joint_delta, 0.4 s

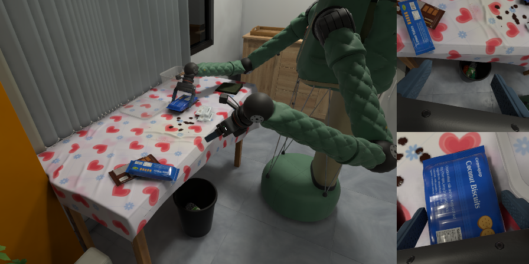R joints 46 11 -58 86 -124 68 -18, 797 215 781, 16 58 -80, 97 -26 0, 110. L joints -28 43 56 115 -94 83 -37, 469 733 951, 63 -31 -71, -44 -90 0, 89. Torso joints 669. Base. Camera 324 1451 1430, 24 -80 -54, -96 -27 -3

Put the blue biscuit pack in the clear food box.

R501500500501501502501479 B500500500
